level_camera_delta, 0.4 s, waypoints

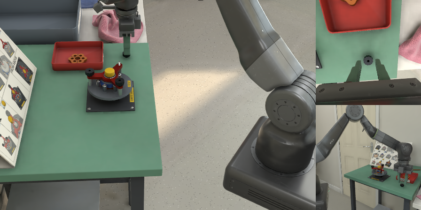R -78 829 1279, 0 100 0, -7 0 100, 34. Base. Camera 1705, 2 64 77, 100 -3 0

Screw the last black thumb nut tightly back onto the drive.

R499520500500500500500 B500500500
